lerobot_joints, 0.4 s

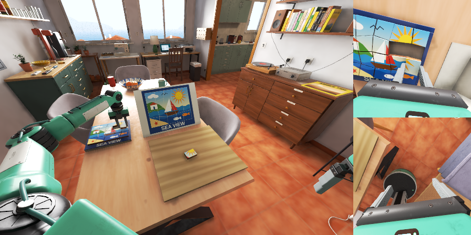R joints 101 65 -79 128 -73 103 -115, 425 -285 253, 0 0 -100, 0 -100 0, 110. L joints 54 69 -49 75 77 -94 47, 577 628 58, -1 -1 -100, 71 -70 0, 37. Torso joints 533. Base. Camera 134 38 580, 74 34 -58, 41 -91 0
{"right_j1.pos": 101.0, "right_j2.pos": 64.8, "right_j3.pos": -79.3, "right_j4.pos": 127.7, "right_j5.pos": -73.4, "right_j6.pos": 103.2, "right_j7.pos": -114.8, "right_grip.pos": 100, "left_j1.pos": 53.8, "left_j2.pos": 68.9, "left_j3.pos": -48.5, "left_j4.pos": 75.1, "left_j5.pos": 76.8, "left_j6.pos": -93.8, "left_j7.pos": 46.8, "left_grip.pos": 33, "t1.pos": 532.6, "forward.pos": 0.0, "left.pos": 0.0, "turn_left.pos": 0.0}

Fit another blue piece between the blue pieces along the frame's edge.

{"right_j1.pos": 101.0, "right_j2.pos": 64.9, "right_j3.pos": -79.3, "right_j4.pos": 127.8, "right_j5.pos": -73.4, "right_j6.pos": 103.3, "right_j7.pos": -114.7, "right_grip.pos": 100, "left_j1.pos": 57.3, "left_j2.pos": 64.4, "left_j3.pos": -49.0, "left_j4.pos": 66.3, "left_j5.pos": 73.1, "left_j6.pos": -94.2, "left_j7.pos": 41.5, "left_grip.pos": 22, "t1.pos": 532.7, "forward.pos": 0.0, "left.pos": 0.0, "turn_left.pos": 0.0}
